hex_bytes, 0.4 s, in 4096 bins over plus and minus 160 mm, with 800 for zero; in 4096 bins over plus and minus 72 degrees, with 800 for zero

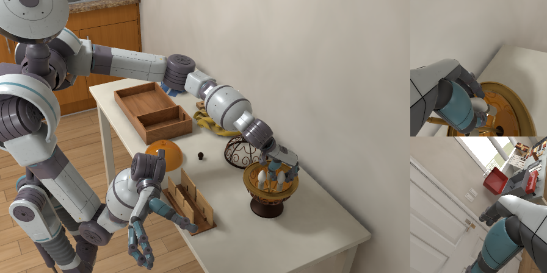R -64 900 783, 69 25 -68, -70 0 -71, 119, tips 21 -14 152, 30 130 154, 6 130 155. L 316 1197 1374, -3 99 16, -99 -1 -14, 27, tips 21 -36 153, 34 -83 154, 9 -83 154. Base. Camera 1379, 1 59 80, 100 -2 0

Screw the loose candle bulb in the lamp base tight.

8008008008008008000008008008008008008008008008008197FB7EC7348003B2C468098258108037E080E80082E80E800800800
